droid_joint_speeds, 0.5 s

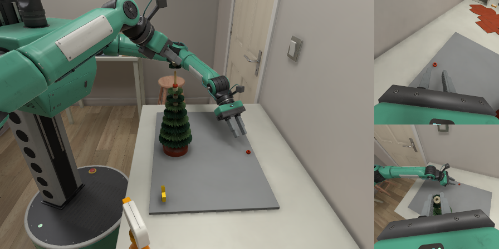R joints 104 37 -77 113 -92 60 27, 572 -1 364, 43 62 -65, 82 -57 0, 18. L joints 76 34 -84 81 -107 37 8, 797 105 74, 58 -50 -65, -65 -76 0, 28. Torso joints 545. Base. Camera 829 -668 591, -25 80 -55, 95 32 2

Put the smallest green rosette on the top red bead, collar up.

[0.00, -0.01, 0.00, 0.00, 0.00, 0.00, 0.00, 0.85, -0.01, -0.05, 0.00, -0.10, 0.02, -0.01, -0.03, 0.74, 0.000, 0.000, 0.000, 0.000]
